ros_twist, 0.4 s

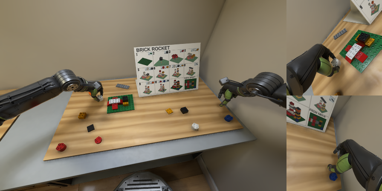R 460 -426 104, 0 1 -100, 94 -34 0, 27, tips 15 17 125, 15 76 125, 7 43 74, -10 40 66, -21 40 59. L 525 233 82, -1 0 -100, -98 22 1, 14, tips 15 -27 124, 15 -68 125, 7 -44 65, -9 -41 57, -21 -40 52. Base. Head -2 46. Camera 102 -3 525, 69 -2 -72, -3 -100 0

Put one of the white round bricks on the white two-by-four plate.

right_twist: {linear: {x: 0.001, y: -0.001, z: -0.001}, angular: {x: 0.00, y: 0.00, z: 0.00}}
right_gripper: {position: 0.028}
right_thumb: {thumb_x: 0.000, thumb_y: 0.000, thumb_z: 0.000}
right_index: {index_x: 0.000, index_y: 0.000, index_z: 0.000}
right_middle: {middle_x: 0.000, middle_y: 0.000, middle_z: 0.000}
right_ring: {ring_x: 0.000, ring_y: 0.000, ring_z: 0.000}
right_little: {little_x: 0.000, little_y: 0.000, little_z: 0.000}
left_twist: {linear: {x: 0.006, y: -0.167, z: -0.003}, angular: {x: 0.01, y: 0.00, z: 0.15}}
left_gripper: {position: 0.000}
left_thumb: {thumb_x: 0.000, thumb_y: 0.003, thumb_z: 0.002}
left_index: {index_x: 0.001, index_y: -0.003, index_z: 0.003}
left_middle: {middle_x: 0.000, middle_y: -0.003, middle_z: -0.002}
left_ring: {ring_x: -0.002, ring_y: -0.002, ring_z: -0.001}
left_little: {little_x: 0.000, little_y: 0.000, little_z: 0.000}
cmd_vel: {linear: {x: 0.000, y: 0.000}, angular: {z: 0.000}}
head: {pan: 0.00, tilt: 0.00}
